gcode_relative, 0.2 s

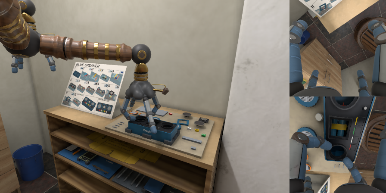R 596 -287 58, 0 0 -100, -62 78 0, 49, tips 0 -34 164, 144 0 159, 0 34 164, -146 0 158. L 610 297 262, 0 0 -100, 0 -100 0, 195, tips 0 110 179, 110 0 179, 0 -110 179, -110 0 179. Camera -52 -509 373, 91 29 -29, 30 -95 1

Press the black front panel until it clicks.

T1 G91 G1 X0.0 Y0.0 Z0.0 A0.0 B0.0 C0.0 S45.8
T1 M100 (thumb) 0.0 -2.4 0.9
T1 M100 (index) -1.1 0.0 1.1
T1 M100 (ring) 1.6 0.0 1.8
